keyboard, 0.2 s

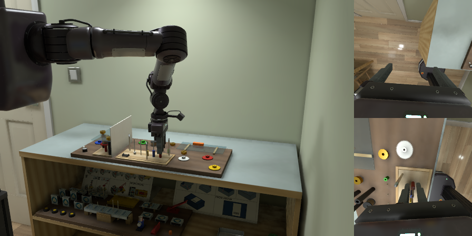R -69 437 1151, 0 100 0, -15 0 -99, 18. L -799 207 1456, 0 100 0, 95 0 -32, 110. Base. Camera 497, 0 25 97, 100 0 0

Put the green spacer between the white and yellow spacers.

R> r19 j1
